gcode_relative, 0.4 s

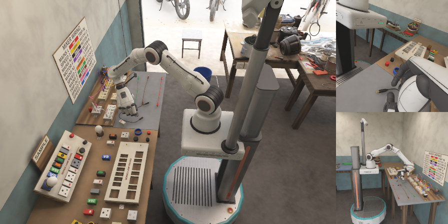R 499 -180 50, -30 -4 -95, -28 96 5, 8, tips 25 45 155, 25 88 157, 9 62 105, -14 57 94, -30 55 84. Base. Camera 186 869 1132, 7 -70 -71, -100 -9 0

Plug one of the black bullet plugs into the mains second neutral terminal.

G91 G1 X2.7 Y9.7 Z0.2 A1.4 B0.3 C24.7 S8.0
